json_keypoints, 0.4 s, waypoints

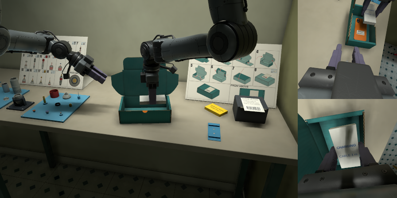R 233 -139 98, 0 -1 -100, -100 3 -1, 54. L 336 73 156, -6 -76 -64, -100 8 0, 31. Base. Camera -628 -66 543, 89 -6 -46, -8 -100 -2
{"right": {"points": [232.1, -138.4, 218.2, 269.5, -140.7, 98.4, 195.8, -138.2, 98.0]}, "left": {"points": [343.6, 164.6, 233.4, 310.8, 75.0, 156.4, 361.2, 70.8, 156.4]}, "base": [0.0, 0.0, 0.000]}

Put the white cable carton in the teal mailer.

{"right": {"points": [244.7, -108.8, 217.1, 280.7, -110.7, 97.3, 209.9, -107.8, 97.0]}, "left": {"points": [343.3, 164.8, 233.8, 310.5, 75.6, 156.2, 360.9, 71.4, 156.3]}, "base": [-0.3, 0.1, 0.000]}
